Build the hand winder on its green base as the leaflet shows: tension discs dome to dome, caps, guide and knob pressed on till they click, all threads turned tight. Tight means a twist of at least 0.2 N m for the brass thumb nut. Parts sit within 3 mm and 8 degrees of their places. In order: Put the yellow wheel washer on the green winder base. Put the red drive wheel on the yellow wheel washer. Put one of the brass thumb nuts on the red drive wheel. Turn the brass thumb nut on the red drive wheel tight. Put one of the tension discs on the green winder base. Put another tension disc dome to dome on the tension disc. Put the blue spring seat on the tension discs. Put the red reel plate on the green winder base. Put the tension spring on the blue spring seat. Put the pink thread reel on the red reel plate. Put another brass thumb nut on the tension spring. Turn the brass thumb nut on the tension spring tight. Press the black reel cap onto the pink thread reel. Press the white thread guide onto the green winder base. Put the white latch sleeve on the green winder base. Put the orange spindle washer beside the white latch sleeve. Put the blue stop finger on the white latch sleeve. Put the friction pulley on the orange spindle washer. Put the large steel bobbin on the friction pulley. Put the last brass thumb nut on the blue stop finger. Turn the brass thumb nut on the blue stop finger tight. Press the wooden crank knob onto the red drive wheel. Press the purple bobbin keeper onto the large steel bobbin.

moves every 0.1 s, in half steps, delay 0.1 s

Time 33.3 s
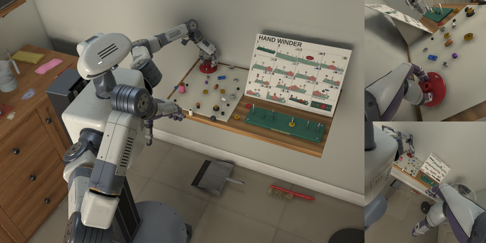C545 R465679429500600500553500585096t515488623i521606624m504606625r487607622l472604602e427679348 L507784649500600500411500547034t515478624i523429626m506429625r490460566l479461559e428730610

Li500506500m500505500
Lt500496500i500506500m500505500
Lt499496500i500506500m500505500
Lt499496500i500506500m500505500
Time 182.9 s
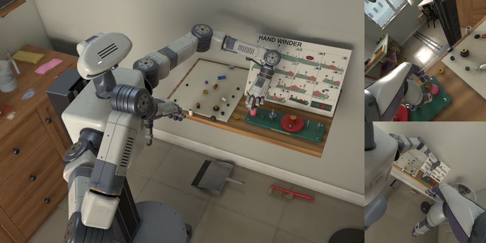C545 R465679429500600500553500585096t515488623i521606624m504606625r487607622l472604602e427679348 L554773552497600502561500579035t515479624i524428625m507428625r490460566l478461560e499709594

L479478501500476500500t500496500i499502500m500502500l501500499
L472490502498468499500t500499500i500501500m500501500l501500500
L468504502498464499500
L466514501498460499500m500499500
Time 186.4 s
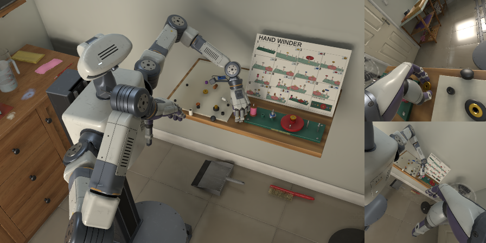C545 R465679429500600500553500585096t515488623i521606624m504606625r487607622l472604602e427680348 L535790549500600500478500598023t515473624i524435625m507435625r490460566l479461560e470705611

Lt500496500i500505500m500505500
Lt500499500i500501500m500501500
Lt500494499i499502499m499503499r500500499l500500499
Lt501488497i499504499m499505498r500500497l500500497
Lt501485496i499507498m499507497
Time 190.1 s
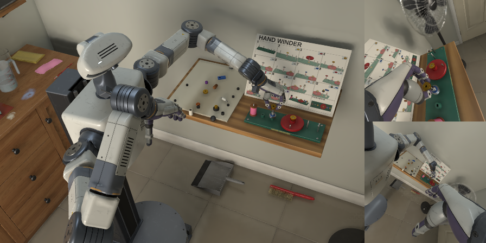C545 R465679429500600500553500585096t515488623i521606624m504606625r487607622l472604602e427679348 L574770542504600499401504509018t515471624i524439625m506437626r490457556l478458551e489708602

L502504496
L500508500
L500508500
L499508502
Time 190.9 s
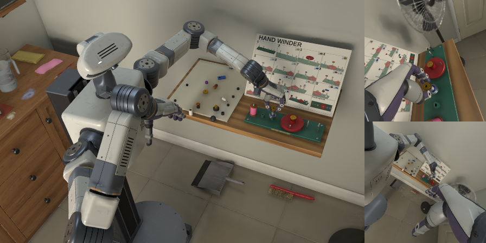C545 R465679429500600500553500585096t515488623i521606624m504606625r487607622l472604602e427679348 L574773541500600501400500509018t515471624i524439625m506437626r490457556l478458551e490709601

L500506500
hold
hold
hold
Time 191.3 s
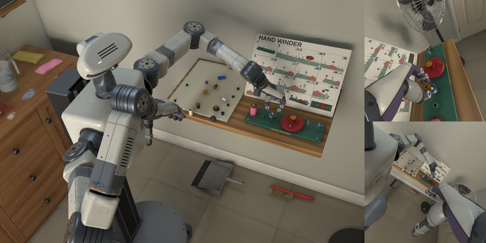C545 R465679429500600500553500585096t515488623i521606624m504606625r487607622l472604602e427679348 L574774541500600501400500509019t514472625i524439625m506437626r490457556l478458551e491709600

Lt500494499i500502500m500503499
Lt500501500i500501500m500501500
Lt500502500i500498500m500498500
Lt500504500i500496500m500496500
Lt500506500i500491500m500492500r500501502l500501501
Lt501504500m500494500r500503503l501503503
Lt501501500r500502506l500502505
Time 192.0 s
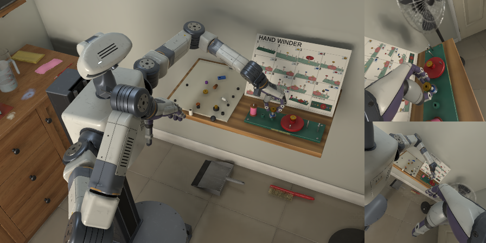C545 R465679429500600500553500585096t515488623i521606624m504606625r487607622l472604602e427679348 L574774541500600501400500509030t514477625i524433626m506431626r490458557l478459552e491709600

Lm500500499r500501504l500501503
Ll500500502
Lt500499500r500500502l500499503
hold
Lr500500502
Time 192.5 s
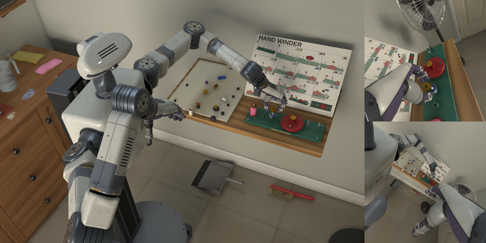C545 R465679429500600500553500585096t515488623i521606624m504606625r487607622l472604602e427679348 L574774541500600501400500509032t515477625i524430626m506430625r490460562l478461556e491709600

Lr500500502l501500501
Lr500500502
L500496500r500500502
L500490500l500501501
L500482500
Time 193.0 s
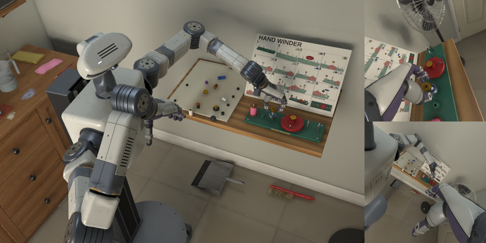C545 R465679429500600500553500585096t515488623i521606624m504606625r487607622l472604602e427679348 L574773541500600501400500509032t515477625i524430626m506430625r490460565l479460559e491709600

L500478500500498500500
L500478500500490500500
L500482500500482500500t500501500m500499501
L500488500500472500500
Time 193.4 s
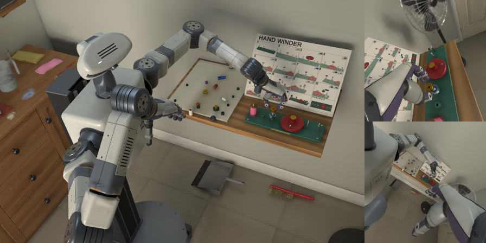C545 R465679429500600500553500585096t515488623i521606624m504606625r487607622l472604602e427679348 L574769541500600501400500505032t515477625i524430626m506430625r490460566l478461559e490708601

L500494500500466500500m500499500
L499498502500464500500
L499502502500464500500
L499502502500466500500
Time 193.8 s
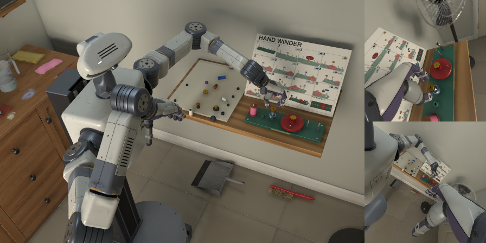C545 R465679429500600500553500585096t515488623i521606624m504606625r487607622l472604602e427679348 L574768542500600500401500483033t515478625i524430626m506429625r490460566l478461559e493709599

L499502502500468500500
L500502500500476500500
L500502500500484500500
hold
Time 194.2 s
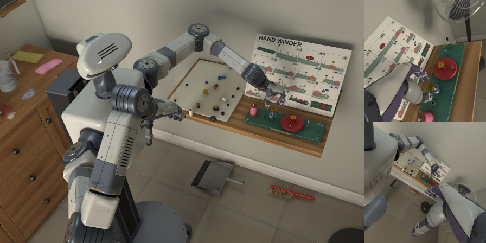C545 R465679429500600500553500585096t515488623i521606624m504606625r487607622l472604602e427679348 L574769542500600500407500464033t515478625i524430626m506429625r490460566l478461559e496710597

hold
hold
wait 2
L501508498
L501516498e503496499
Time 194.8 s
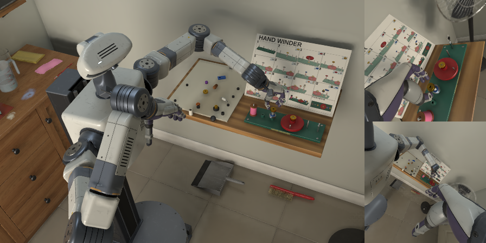C545 R465679429500600500553500585096t515488623i521606624m504606625r487607622l472604602e427679348 L574769542500600500407500462033t515478625i524430626m506429625r490460566l478461559e496710596

L500524500
L500520500
L500516500
L500510500
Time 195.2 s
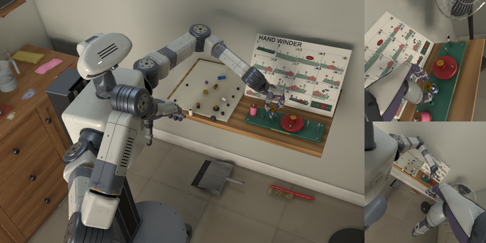C545 R465679429500600500553500585096t515488623i521606624m504606625r487607622l472604602e427679348 L574773542500600500407500462033t515478625i524430626m506429625r490460566l478461559e497710596

hold
hold
hold
Lt500493500i499506500m500505500
hold
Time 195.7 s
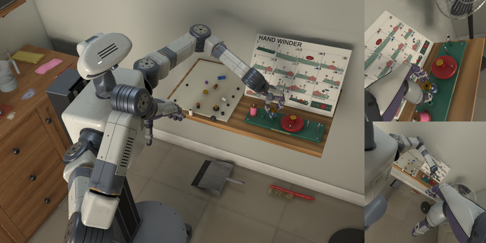C545 R465679429500600500553500585096t515488623i521606624m504606625r487607622l472604602e427679348 L574774542500600500407500462033t515478625i524430626m506429625r490460566l478461559e497710596

Li500507500m500505500
Lt500494500i500507500m500505500
Lt500500499i500502499m500505500
Lm500505500
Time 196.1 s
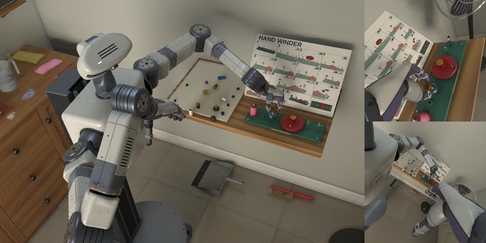C545 R465679429500600500553500585096t515488623i521606624m504606625r487607622l472604602e427679348 L574774542500600500407500462021t515472625i524436626m506435625r490460566l478461559e497710596

Lt501494498i499505498m500501499
Lt501487498i499508499m500502499r500500498l500500499
Lt501485497i499509499m500503498r500500497l501500497
Lt501487497
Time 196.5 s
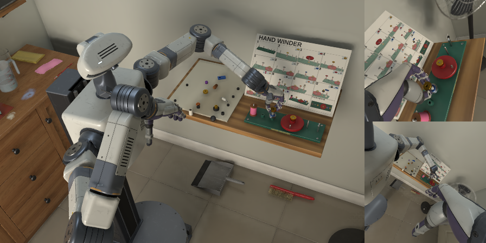C545 R465679429500600500553500585096t515488623i521606624m504606625r487607622l472604602e427679348 L574774542500600500407500462019t515471625i524437626m506436625r490460565l478461559e497710596

Lm500504498r500500497l501499497
Lm500505498r500500497l501499497
hold
Lt502487496r500500497l500500498
hold
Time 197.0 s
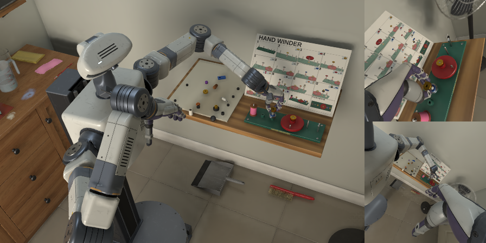C545 R465679429500600500553500585096t515488623i521606624m504606625r487607622l472604602e427679348 L574774542500600500407500462019t514471625i524437626m506436625r491460560l479460554e497710596

L500500500500502500500t502487497i498509497r500499497l500500498
L500500500500508500500
L500500500500520500500
L500502500501554503500r499499499l500499499
L500502500501586503500t502486496
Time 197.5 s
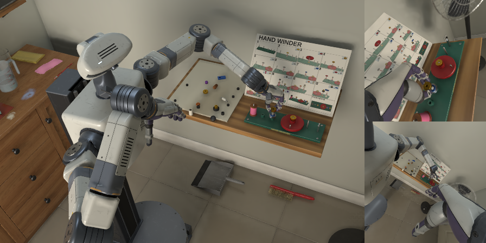C545 R465679429500600500553500585096t515488623i521606624m504606625r487607622l472604602e427679348 L574774542500600500405500468019t515471625i524437626m506437625r491459557l479460552e496710596

L500500500499596502500t502485496r499499499
L499500502498590499500t501484495i499510497m500505498r500499499l500499499
L500500500498582499500m500506498
L500500500498578499500r500499499
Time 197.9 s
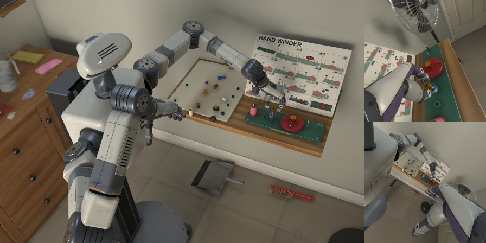C545 R465679429500600500553500585096t515488623i521606624m504606625r487607622l472604602e427679348 L574774542499600501403499525018t516470625i524437626m506437625r490458556l478459551e489709601

L500500500498578499500
L500500500500576500500
L500500500500582500500
L501500498500586500500e538506474
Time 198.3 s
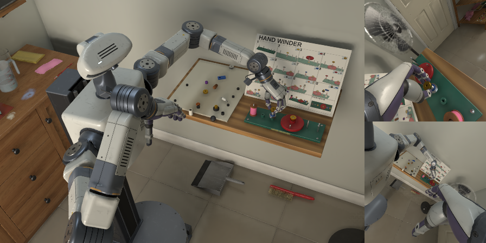C545 R465679429500600500553500585096t515488623i521606624m504606625r487607622l472604602e427679348 L574774542500600501429499570018t515470624i525437626m506437625r490457556l478458551e490709601

L501500498497594501500
L500500500499604502500
L498500499500612500500
L499500497500618500500
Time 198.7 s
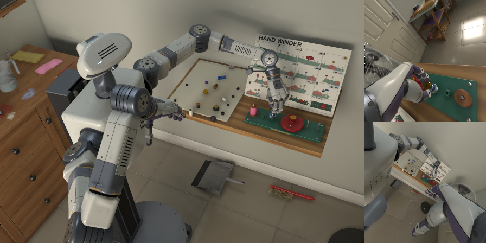C545 R465679429500600500553500585096t515488623i521606624m504606625r487607622l472604602e427679348 L574774542499600500483499599018t515470624i525437626m506437625r490457556l478458551e499711594

L498500499500618500500e585512402
L498500499500618500500
L498500499502616501500
L498500499502618501500
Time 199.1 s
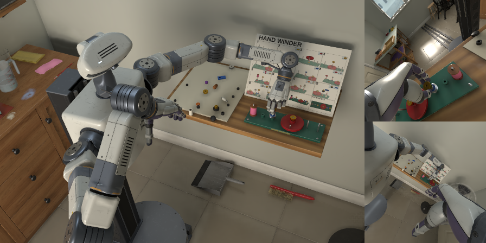C545 R465679429500600500553500585096t515488623i521606624m504606625r487607622l472604602e427679348 L574774542501600499558500581018t515470624i525438626m506437625r490457556l478458551e514714577

L500500500504606502500t501490498i498506499m500503499e542490413
L500500500504572502500t500498500i500501500m500501500
L500500500503536499500t500501500i500498500m500498500
L499500502503514499500t499503499i500496499m500495500
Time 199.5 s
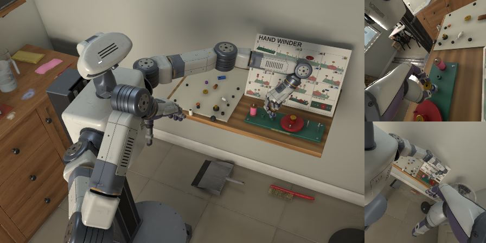C545 R465679429500600500553500585096t515488623i521606624m504606625r487607622l472604602e427679348 L574774541499600499596501527019t516472625i525437627m506437625r490457556l478458551e522713560

Lt499506499i500491499m500492500r500501501l500501501
Li499492499m500495500r500501502
Lt499502500i499496500r500500505l501502505
L500500500500498500500r500501504l501501504
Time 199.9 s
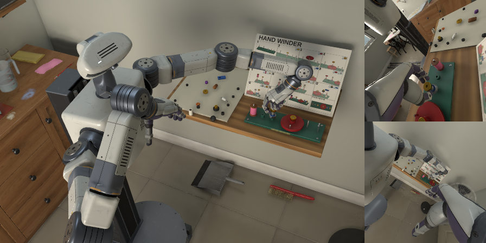C545 R465679429500600500553500585096t515488623i521606624m504606625r487607622l472604602e427679348 L574774542500600500598500521032t515477624i525430625m506431625r490458557l478459551e523713560

L499502502500486500500i500501500r500501507
L499502502500472500500t500499500l501502503
L499502502500460500500r500501504l501501503
L499500502500452500500r500500502
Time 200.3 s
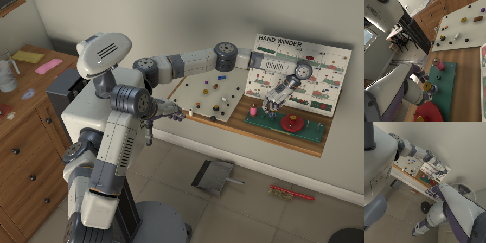C545 R465679429500600500553500585096t515488623i521606624m504606625r487607622l472604602e427679348 L574774542499600500596500529031t515477624i524430625m506431625r490459564l479461556e522714561

L500500500500430500500
L500500500501404498500l500500501e459500582
L499500502501388498500l500500501
L498498504498384499500
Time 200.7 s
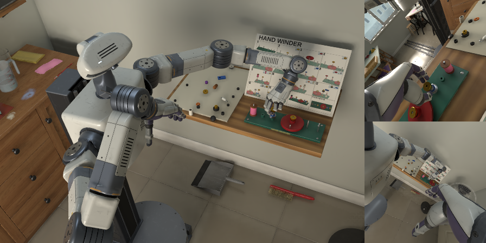C545 R465679429500600500553500585096t515488623i521606624m504606625r487607622l472604602e427679348 L574774542500600501572499569031t515476624i524430625m506431625r490460566l479461558e517715571

L499498502498382499500
L500498500499382497500e417480593
L500500500499388497500
L498500499499394497500
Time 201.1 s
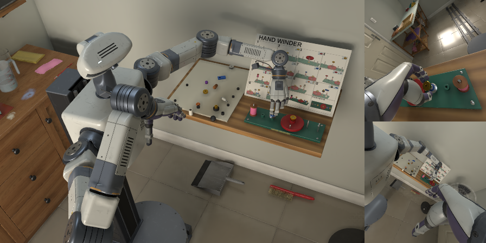C545 R465679429500600500553500585096t515488623i521606624m504606625r487607622l472604602e427679348 L574774542499600502502498600031t515476624i524430625m506431625r490460566l479461559e503713590

L498500499499402497500
L498500499499412497500
L500500500499420497500
L501500498498424499500
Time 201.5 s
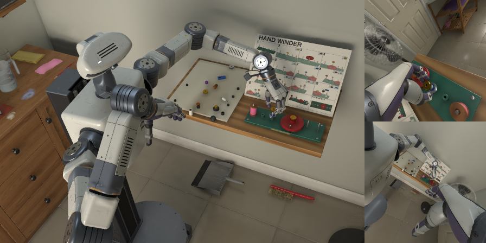C545 R465679429500600500553500585096t515488623i521606624m504606625r487607622l472604602e427679348 L574774542499600501434499575031t515476624i524430625m506431625r490460566l479461559e490709601

L499500497498424499500
L501500498500424500500
L500500500501422498500
L503500499501412498500
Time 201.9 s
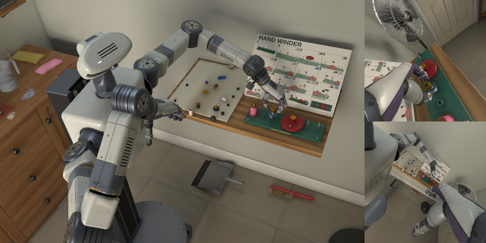C545 R465679429500600500553500585096t515488623i521606624m504606625r487607622l472604602e427679348 L573774542499600500408499539031t515476624i524430625m506431625r490460566l479461559e488708602

L503500499501404498500e537508476
L503500499500394500500
L502498501500388500500
L500500500502384501500e573516436
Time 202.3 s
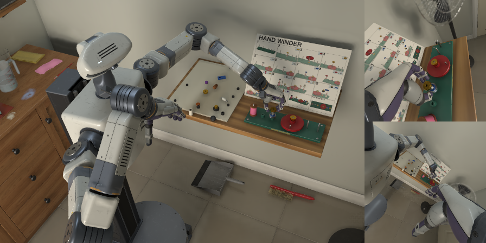C545 R465679429500600500553500585096t515488623i521606624m504606625r487607622l472604602e427679348 L574774542500600500403500477031t515476624i524430625m506431625r490459566l479461559e494710598

L500502500504382502500
L501500498504382502500e575514417
L498502499502382501500
L500500500502382501500
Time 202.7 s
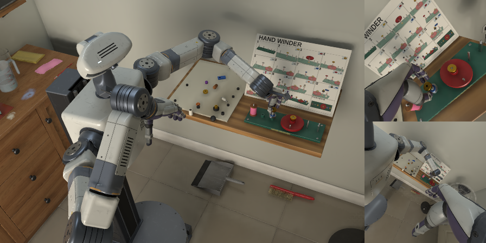C545 R465679429500600500553500585096t515488623i521606624m504606625r487607622l472604602e427679348 L574774542500600499447500415031t515476624i524430625m506431625r490460566l479461559e508713585

L498502499501384503500t500495500i500504500m500504500e550506422
L496502498500398504500i500505500e544488430
L498498499501418503500m500504500e530474450
Lt500501500i500505500m500504500
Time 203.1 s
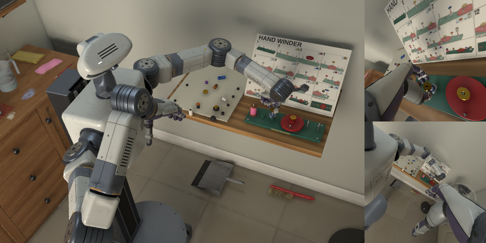C545 R465679429500600500553500585096t515488623i521606624m504606625r487607622l472604602e427679348 L574774542500600500521500402025t515473624i524433625m506433625r490460566l479461559e518714570

L500500500500496500500t501501500i500505500m500504500e505486494
L500500500500548500500i500505500m500504500e491480522
L500500500500588500500i499500500m500502500
L500500500499612502500t500494499i499503499m500502499
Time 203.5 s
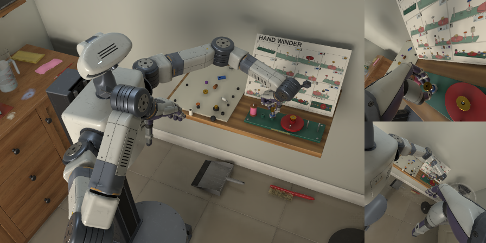C545 R465679429500600500553500585096t515488623i521606624m504606625r487607622l472604602e427679348 L574774542500600501529501404022t515474624i524437626m506437625r490460566l479461559e519711568

L500500500499618502500t501489497i499505498m500503498r500500497l500499498
L500500500500618500500t501485496i499508497m500505497l501500497
L500500500498616499500m500506498r500500497l501500497
L500498500498618499500i499508498r500500497l501499498
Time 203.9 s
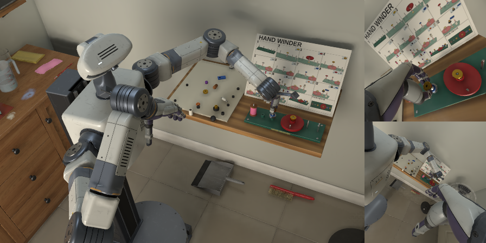C545 R465679429500600500553500585096t515488623i521606624m504606625r487607622l472604602e427680348 L574774542500600501454500411019t516472624i524438625m506438625r490459564l479461557e511708582

L498498499498618499500r500500497l500500498
L498498499500616500500r500500497l500500498e425492565
L498500499500614500500
L498500499497602501500t500488497i498509497m499507497r500499497l500499498
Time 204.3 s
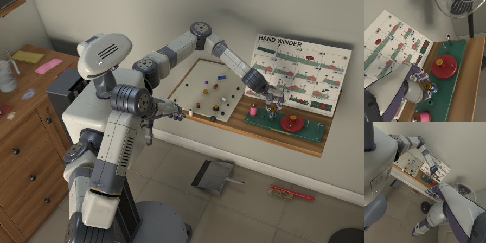C545 R465679429500600500553500585096t515488623i521606624m504606625r487607622l472604602e427680348 L574774542499600501404500472018t516471624i524437626m506438625r490460560l479461554e496707596

L498500499497588501500
L498500499497580501500
L497500501497576501500r499499498l500499499
L497500501497574501500
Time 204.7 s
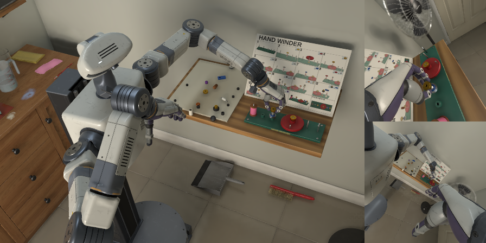C545 R465679429500600500553500585096t515488623i521606624m504606625r487607622l472604602e427679348 L574774542500600501406499534018t515471624i524437625m505438625r490459558l479460552e489707602

L499500502499574502500
L499500502499576502500t502488497r500499499l500499499
L497500501499580502500e532500480
L497498501497582501500
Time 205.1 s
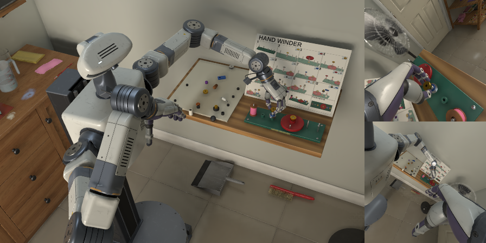C545 R465679429500600500553500585096t515488623i521606624m504606625r487607622l472604602e427679348 L574774542500600501440499580018t515471624i524437625m505438625r490458556l478458551e492707599

L497498501498594504500
L497500501498606504500e574506439
L498500499498616504500
L500498500499618502500
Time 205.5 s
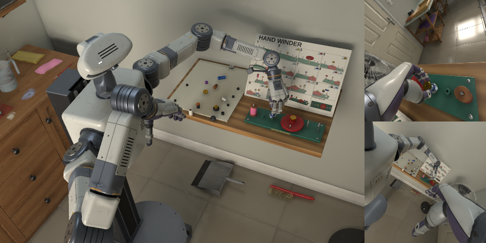C545 R465679429500600500553500585096t515488623i521606624m504606625r487607622l472604602e427679348 L574774542500600501492499600018t515470624i524437625m505438625r490457556l478458551e501708592

L497498501499618502500
L497498501502618501500
L497500501502618501500e559502396
L497498501502616501500t501490497i499507498m501506498
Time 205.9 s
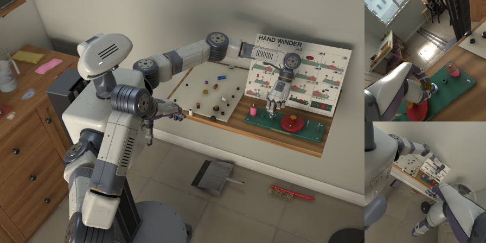C545 R465679429500600500553500585096t515488623i521606624m504606625r487607622l472604602e427680348 L574774542500600500566500575018t515471624i524438625m505438625r490457556l478458551e516711574

L499498502501588503500t501495499i500503499m500502499
L499498502501552503500t500501500i500499500m500499500
L499498502500522500500t500502500i500496500m499497500
Lt500504500i500495500m500495500
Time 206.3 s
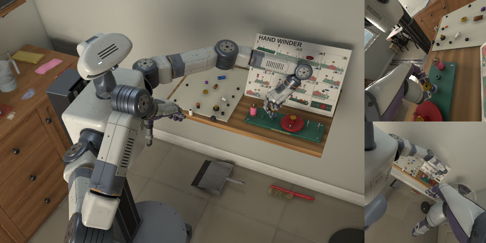C545 R465679428500600500553500585096t515488623i521606624m504606625r487607622l472604602e427679348 L574774542499600500597501524020t515473624i524437625m506438625r490457556l478458551e523711560

L500500500t500504500i500494500m500493500r500500503l500501503
Lr500501504
Lt500501500m501497500r500502507l501502506
Ll500501503
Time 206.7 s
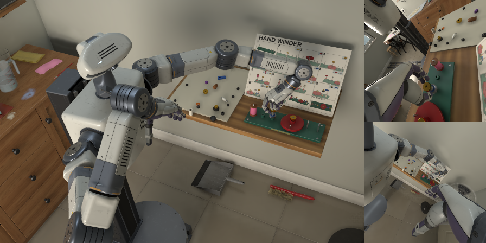C545 R465679429500600500553500585096t515488623i521606624m504606625r487607622l472604602e427679348 L574774542500600500598500521031t515477624i524431625m505431625r490458558l478459553e523710560

L500500500500498500500r500500503l500500503
L500500500500472500500r500500502l500500502
L500500500500438500500t500499500r500500502e484496537
L499502502500406500500
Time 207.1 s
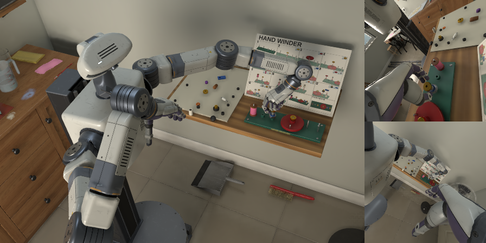C545 R465679429500600500553500585096t515488623i521606624m504606625r487607622l472604602e427679348 L574774542500600500596500526031t515477624i524430625m506430625r490459563l478460557e523711560

L499500502500390500500r500500502l501500501
L499500502500384500500
L499498502498382499500e428490607
L500498500498378499500l500501501
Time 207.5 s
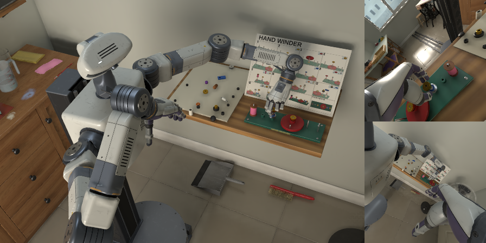C545 R465679429500600500553500585096t515488623i521606624m504606625r487607622l472604602e427679348 L574774542500600501558499581031t515476624i524430625m506430625r490459566l479460559e515711576

L498498499498380499500
L498498499499386497500
L498498499499396497500
L500498500499404497500
